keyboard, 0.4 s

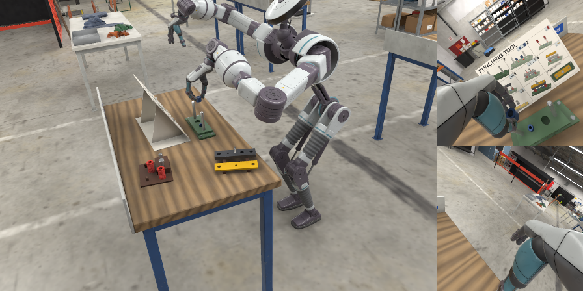R -302 561 2178, 0 100 -1, -64 1 77, 119, tips 21 -14 152, 30 130 154, 6 130 155. L -160 697 1643, 0 100 -1, 93 0 37, 21, tips 21 -37 153, 34 -78 155, 9 -78 154. Base. Camera 894, -4 52 85, 100 8 0

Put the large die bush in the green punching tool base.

L> a20 f66 w47 x15
